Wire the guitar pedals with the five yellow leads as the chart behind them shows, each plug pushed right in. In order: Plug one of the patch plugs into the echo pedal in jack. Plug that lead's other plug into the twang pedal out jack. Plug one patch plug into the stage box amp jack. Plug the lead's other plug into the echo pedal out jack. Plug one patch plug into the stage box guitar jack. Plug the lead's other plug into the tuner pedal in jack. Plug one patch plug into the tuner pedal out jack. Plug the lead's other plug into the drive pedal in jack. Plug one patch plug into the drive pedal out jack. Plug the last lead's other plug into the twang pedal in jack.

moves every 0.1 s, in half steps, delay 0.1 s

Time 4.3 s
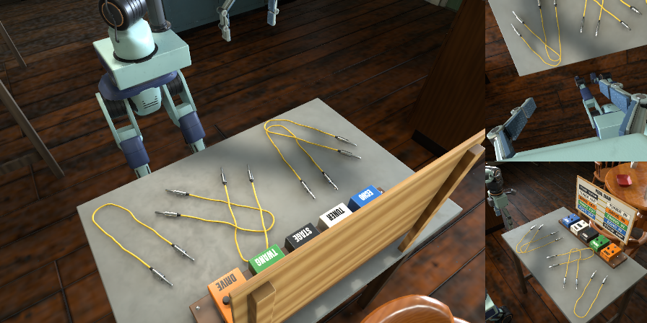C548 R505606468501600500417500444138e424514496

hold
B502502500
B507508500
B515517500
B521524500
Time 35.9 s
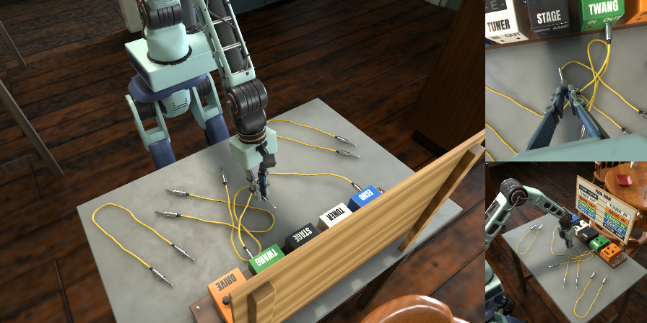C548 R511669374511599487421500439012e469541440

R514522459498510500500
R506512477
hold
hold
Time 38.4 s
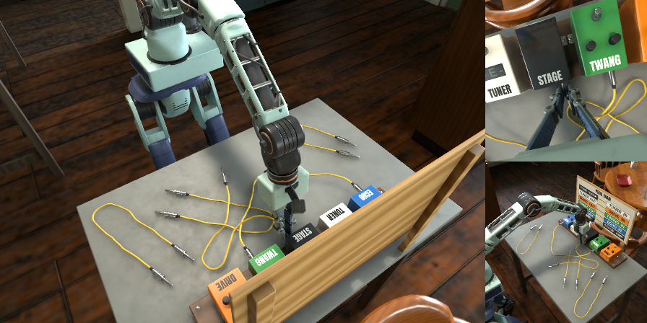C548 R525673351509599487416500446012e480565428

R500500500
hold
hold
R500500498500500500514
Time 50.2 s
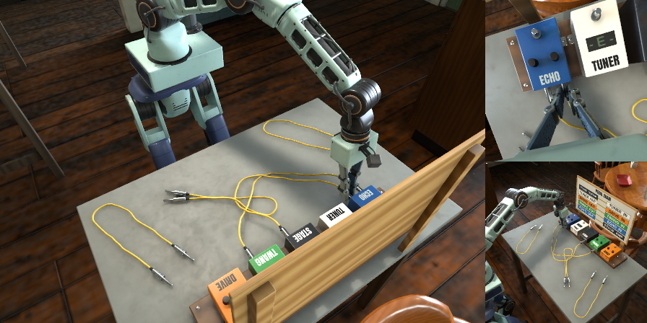C548 R569674379510598485416500446012e504571446

hold
hold
hold
R500500502
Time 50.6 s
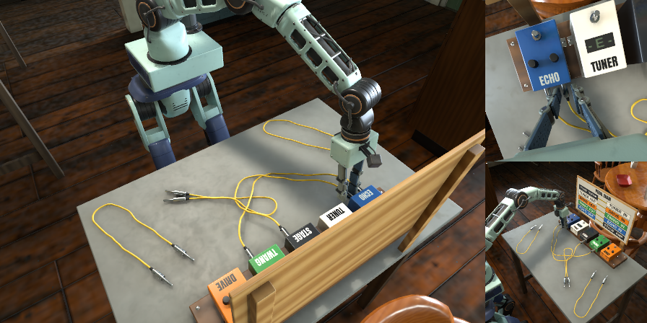C548 R569673379510598485416500446026e504571445

R498484504
R499466512500496500508
R503456538500486500500
R508458566500474500500
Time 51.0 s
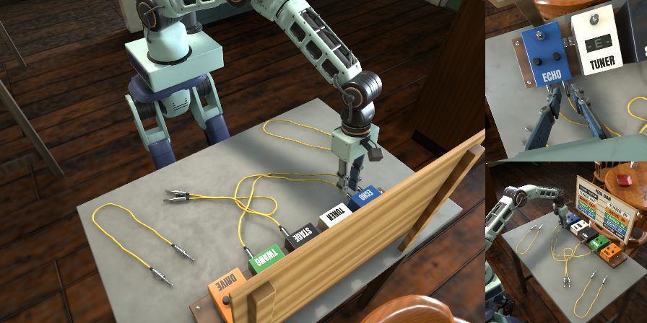C548 R569668381510598485417500444029e503568447

R514472591500462500500
R519492607502454502500
R522506615502450502500
R522510613502452502500
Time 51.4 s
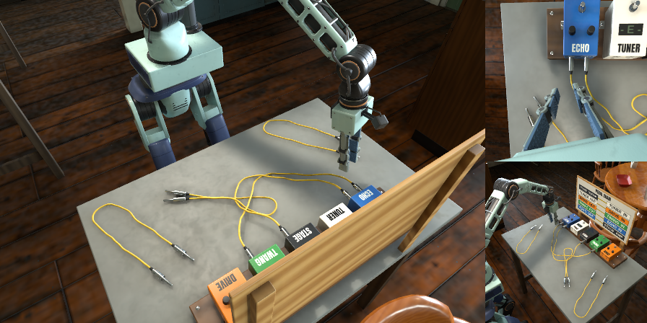C548 R573664402514598489437500422034e501555454

R517518601502462502500
R515526585502472500500
R509530561500484500500
R505526538500492500500
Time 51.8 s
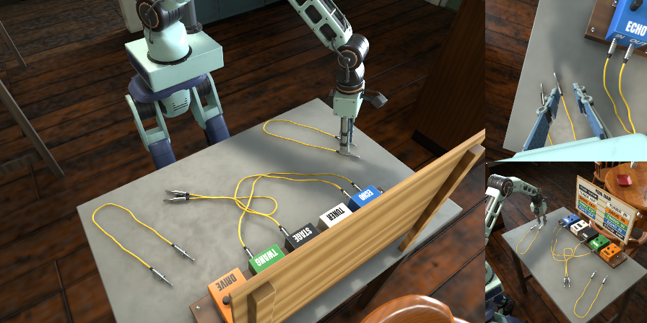C548 R576669422516598493460500408034e501550460

R504516520
hold
hold
hold
hold
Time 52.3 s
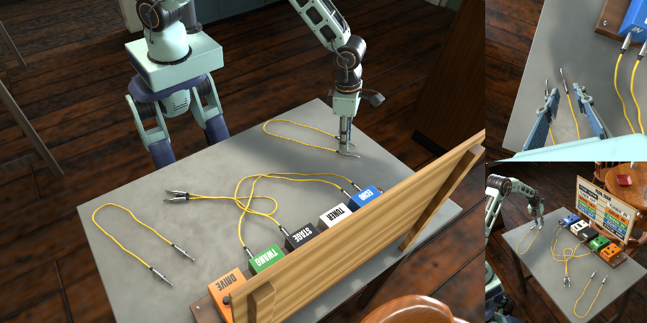C548 R577671426516598493462500408034e502551462

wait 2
R500518500
R502534502
R502540502500502500500
R504534502
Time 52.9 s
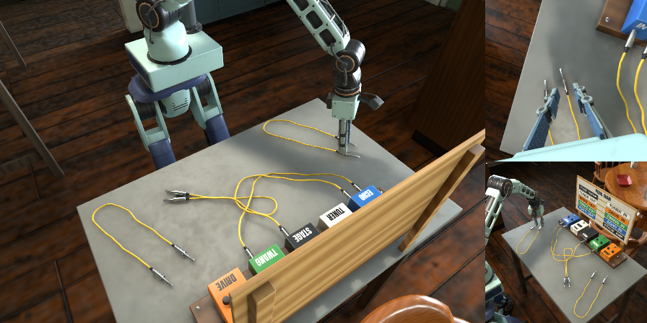C548 R577675426516599493462500408034e503553461

R502530500
R500526500
R500516500
hold
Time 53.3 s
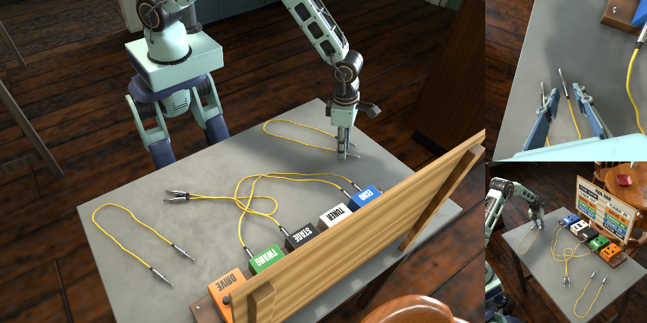C548 R577682426516598493461500408034e506557461

R500502500500500500490
R500502500500500500490
R500502500500500500468
hold
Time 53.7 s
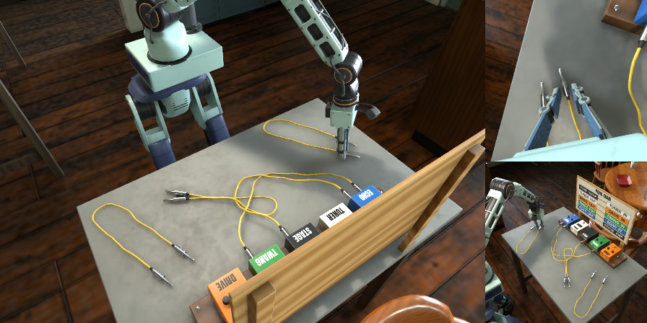C548 R577682426516598493461500408024e506557460

hold
hold
hold
hold
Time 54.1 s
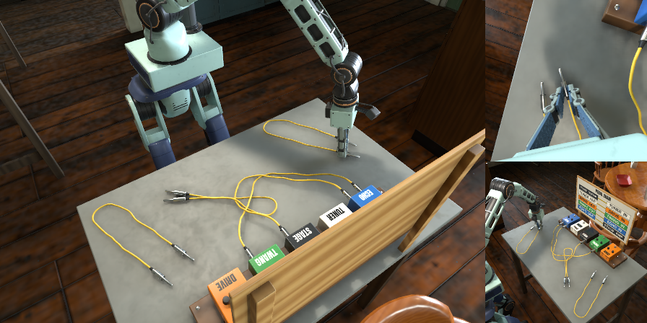C548 R577683426516598493461500408012e506557460

hold
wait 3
R500478500
R498454496
R482438483500506500500
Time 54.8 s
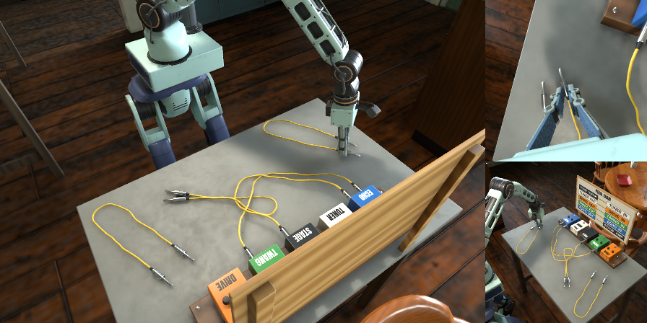C548 R577679426516598493461500408012e505556461

R463436467502512502500
R437452445502520502500
R419474429500528500500
R409492420500530500500
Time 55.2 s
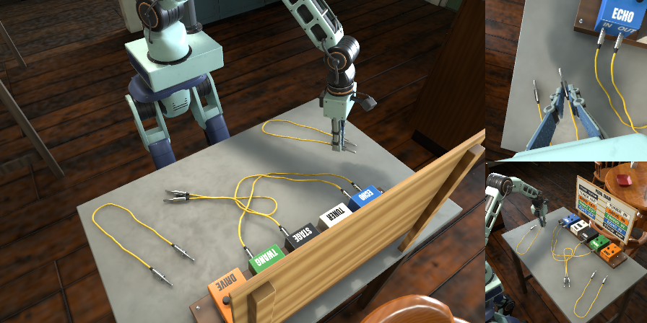C548 R567668417515599492451500413012e498547460

R406500416500532502500
R404504416500532502500
R402506416500532502500
R402504416500532500500
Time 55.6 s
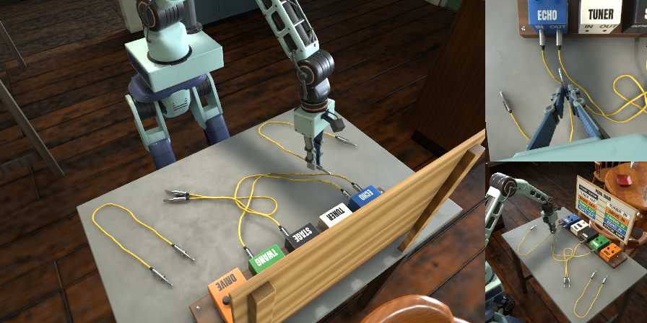C548 R547668399512599489431500427012e490543454

R406506416498530500500
R419510421498526502500
R433518428500520502500
R455522444500512500500
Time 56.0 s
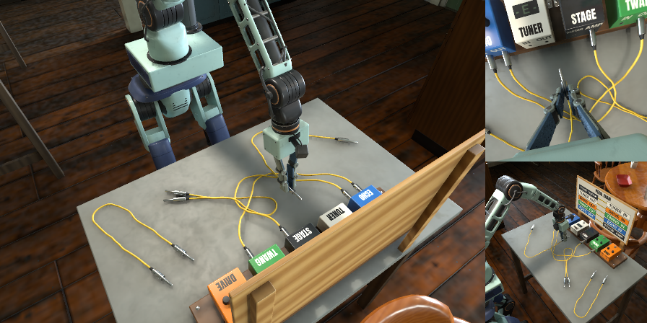C548 R526670379509599486417500445012e482545445

R470522460
R488514479
R497504492
hold
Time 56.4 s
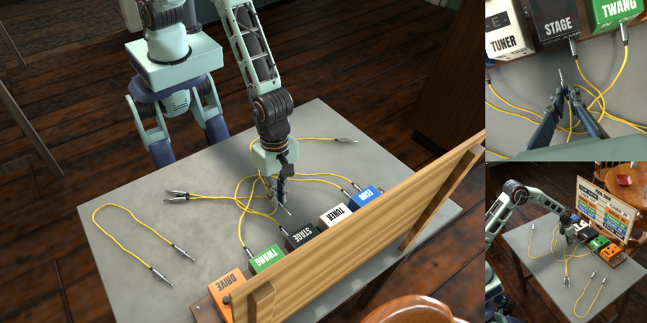C548 R522674373509599486416500446012e481548441

hold
hold
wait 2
R509500487
R518500472
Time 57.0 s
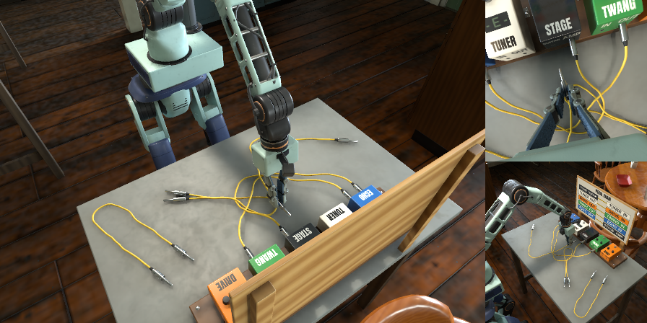C548 R523673372509599486416500446012e481549440

R519502466
R519500468
R516500475
R514500479
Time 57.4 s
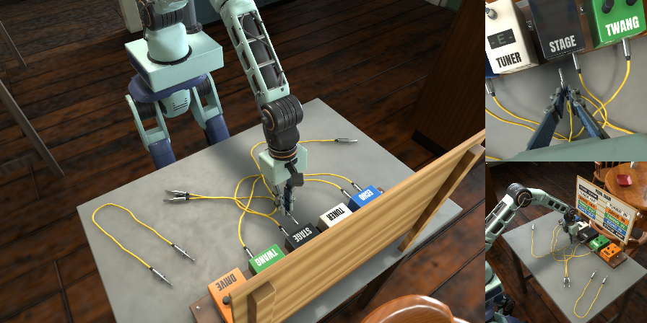C548 R527673366509599486416500446012e483553438

R512500479
R514500477
R514502477
R516500475
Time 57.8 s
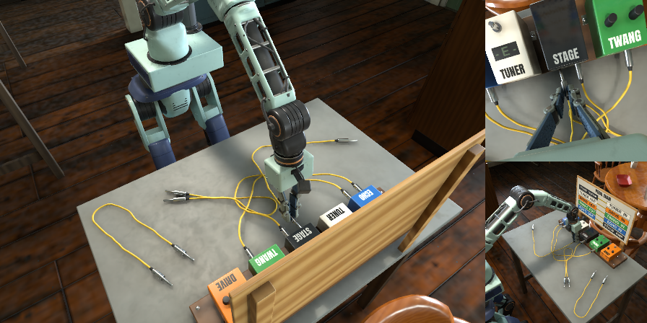C548 R530673362509599486416500446012e484557435

R516500475
R517500470
R517500470
R521500466
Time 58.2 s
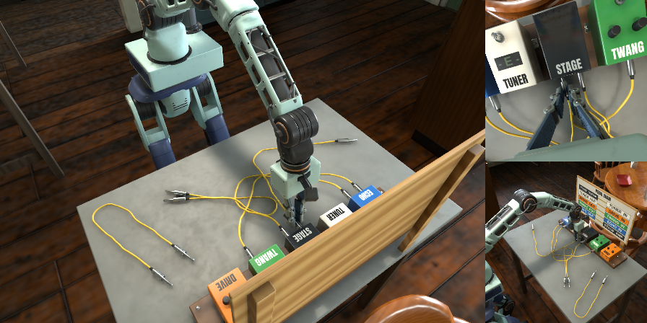C548 R532674358508599488416500446012e486563433

R519498468
hold
R505496490
R502496496
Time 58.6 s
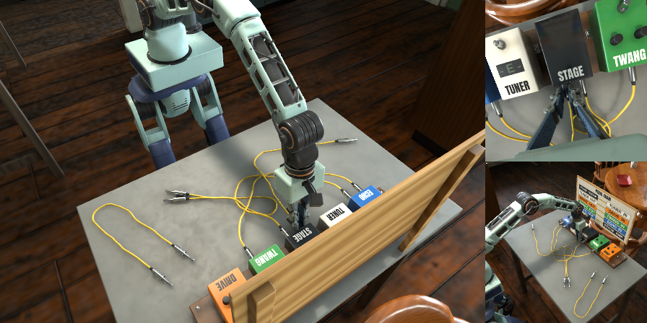C548 R534674356508599488416500446012e486567431

R500496498
R498496500
hold
hold
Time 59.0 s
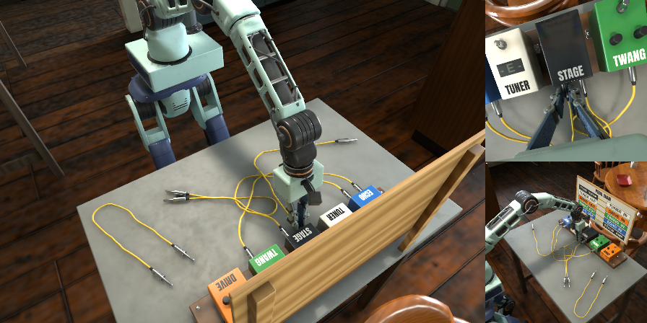C548 R534674356509599486416500446012e486565432

R498496500498500500514
hold
hold
hold
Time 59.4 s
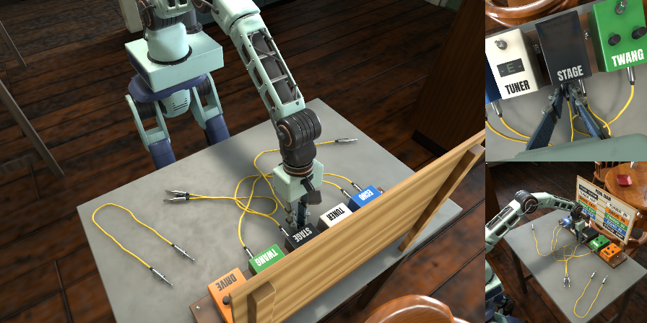C548 R533673356509599486416500446023e486564432

R502498502
R503480506
R503462514500496500508
R516454541500486500500
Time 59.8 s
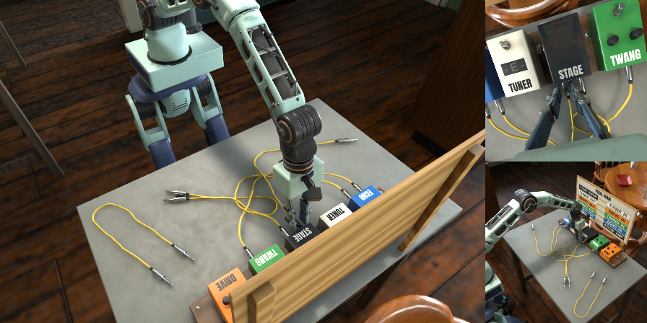C548 R534669357509599486416500445032e485561434

R532458569500474500500
R550474592500462500500
R559492605502456500500
R562502609502456500500
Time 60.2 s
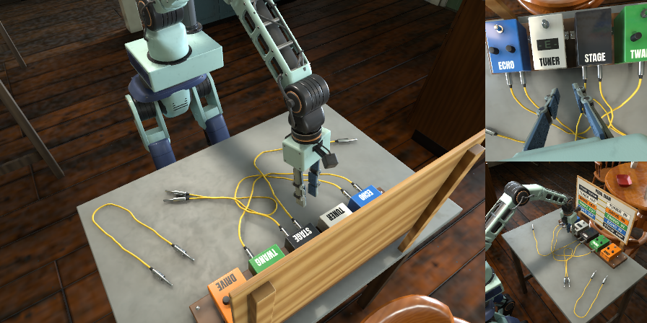C548 R541663373512598487430500428034e485552440

R562502609502456500500
R562502611502454500500
R562502609500454500500
R562502609500454500500
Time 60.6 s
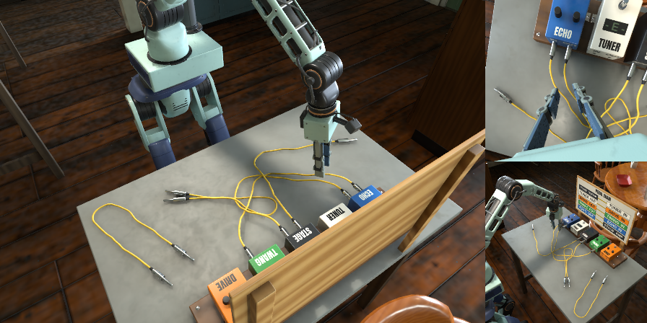C548 R557664400516598493462500407034e488546450

R562504609502456500500
R562504607502456500500
R562506609502456500500
R557514601500462500500
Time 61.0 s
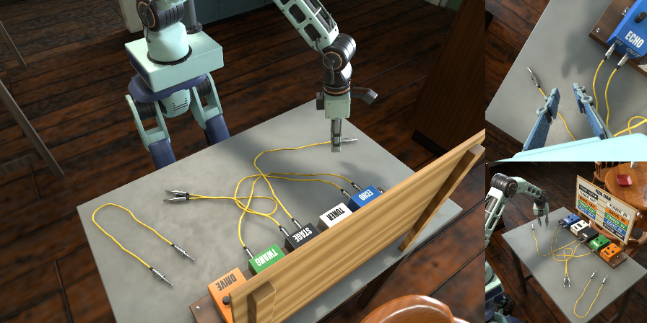C548 R570665424517599499495500400034e493546455

R548524586500472500500
R533530561502484500500
R522528540
R510516517
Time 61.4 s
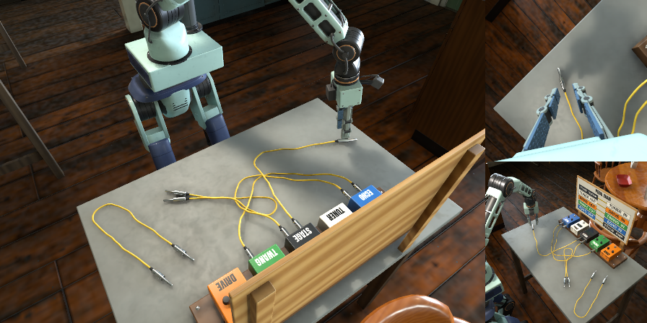C548 R577670437517599501509500400034e498548459

R505504506500500498500
hold
hold
hold
hold
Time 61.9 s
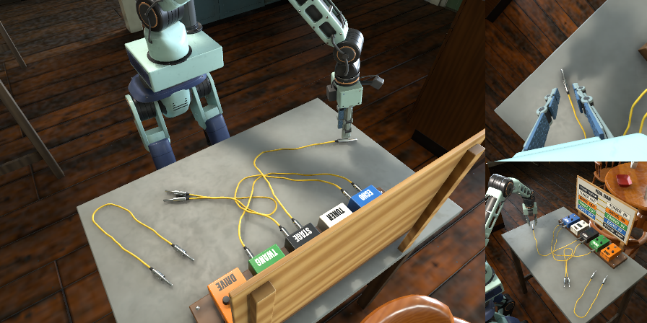C548 R578671439517598501509500400034e500549459

hold
R500518500
R500534500
R500540500
R500536500500498500500
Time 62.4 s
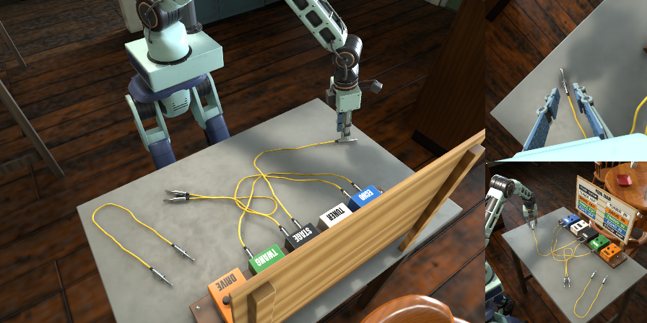C548 R578677439517598502509500400034e501553458

R500532500
R500526500
R500514500
R498506502
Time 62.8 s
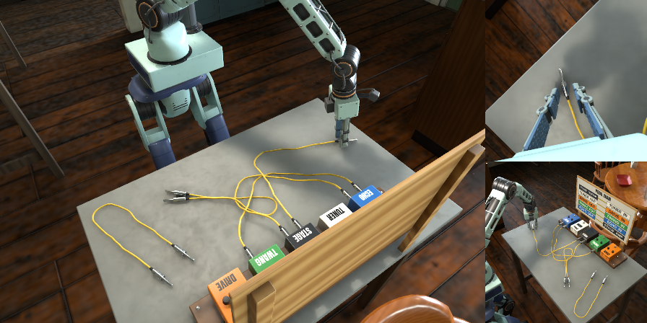C548 R578682439517598502510500400034e503556457

hold
hold
hold
R500500500500500500466
hold
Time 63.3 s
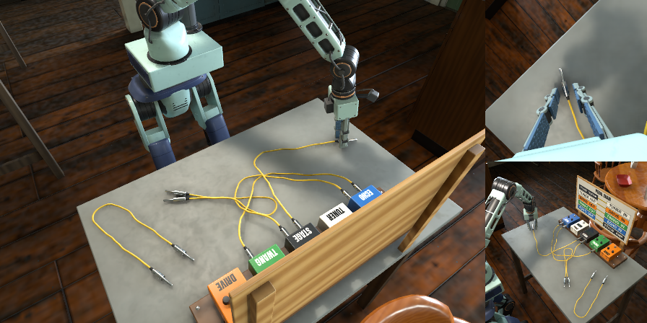C548 R578682439517598502510500400034e503556457

hold
hold
hold
hold
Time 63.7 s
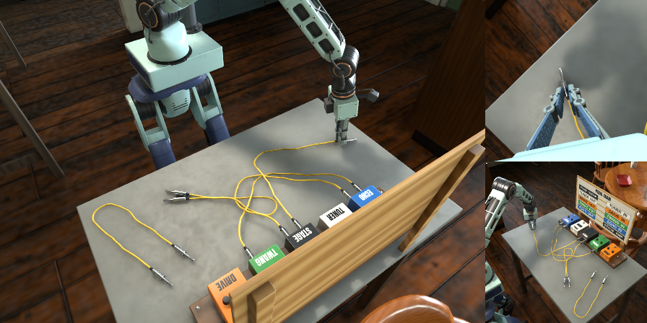C548 R578682439517598502510500400012e503556457

hold
hold
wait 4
R500482500
R498460498500502500500
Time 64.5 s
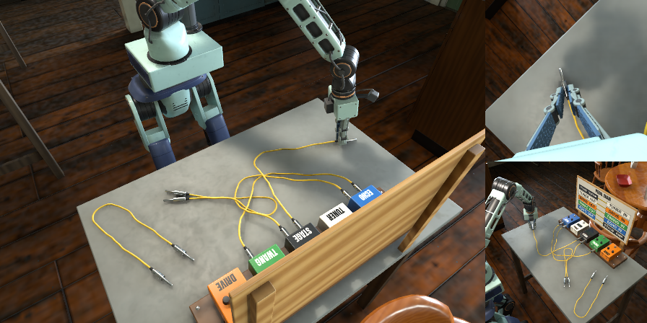C548 R578681439517598502510500400012e503555458

R491440487500510502500
R481432472500520502500
R463448449500536500500
R450470428500550500500
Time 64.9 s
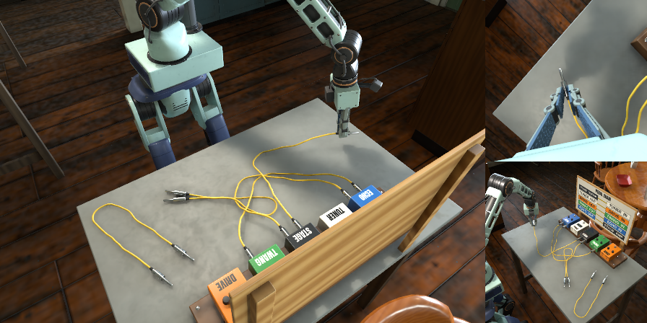C548 R575669435517598499499500400012e499549459

R443490419500558500500
R441502417500562502500
R440504415500562500500
R438506415500562500500
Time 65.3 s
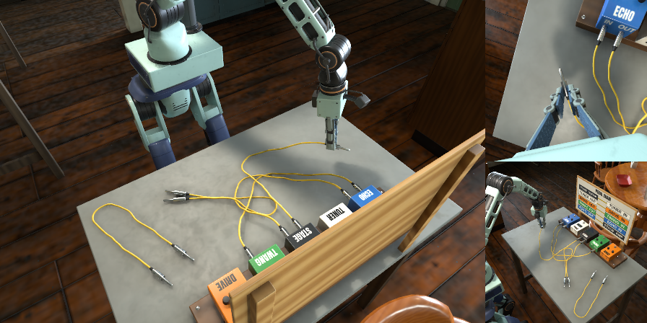C548 R563667417515599493456500410012e494544459

R438506415498560502500
R443506419498556502500
R449512420498546500500
R458518427498534500500
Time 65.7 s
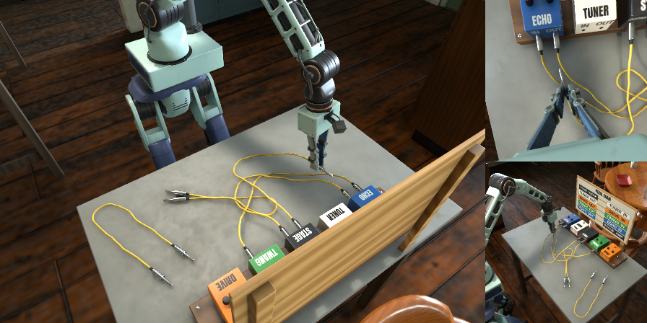C548 R550669399511599487422500437012e493545456

R473520444500518500500
R487520461500506500500
R494512478
hold
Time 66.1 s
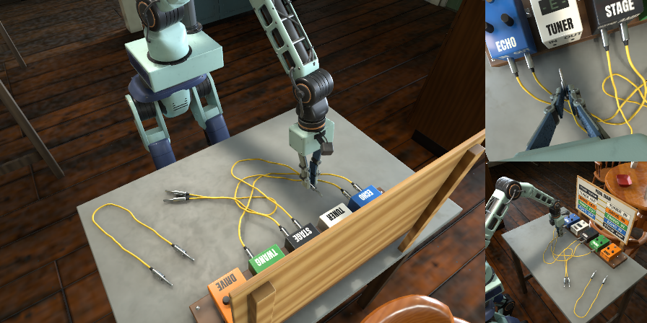C548 R545673388509599486415500447012e493550450

hold
hold
hold
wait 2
R509500485
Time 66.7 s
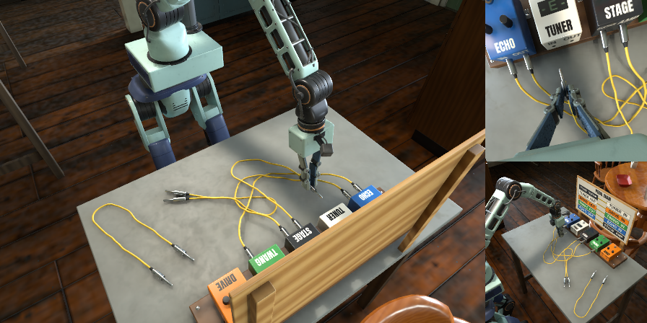C548 R545673387509598485415500447012e493550450

R516502473
R517504466500502500500
R517502468
R516500475498500498500
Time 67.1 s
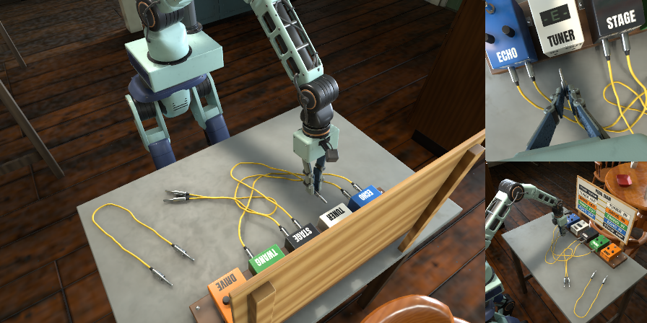C548 R548674383509599486415500447012e494554447

R516500477
R514500479
R512498479
R514500479
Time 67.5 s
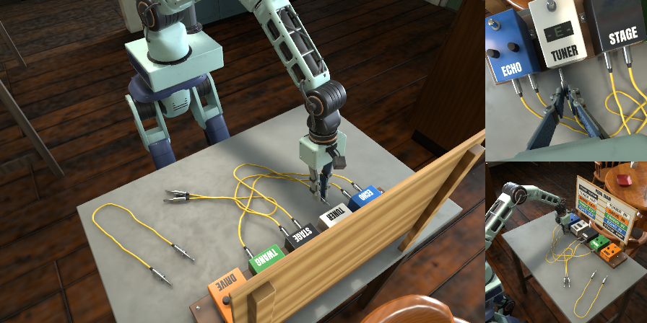C548 R551673377510598485415500447012e496558445

R516500475
R516502473
R517500468
R519498466
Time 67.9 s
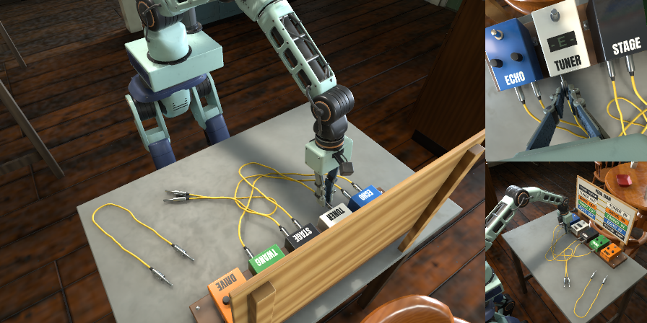C548 R554674373508599486415500447012e497565441

R523498460
R519498466
hold
R505496490
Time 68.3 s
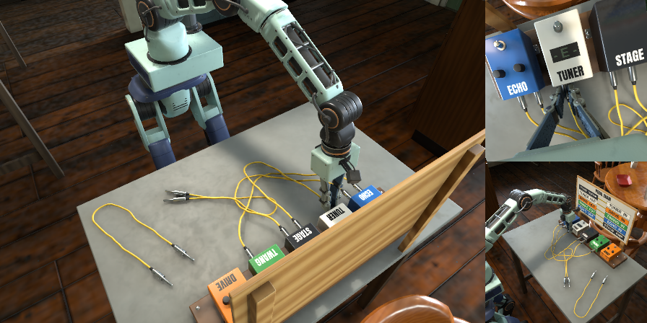C548 R556674370508599487415500447012e498570439

R500496496
R498496500
hold
R498494500
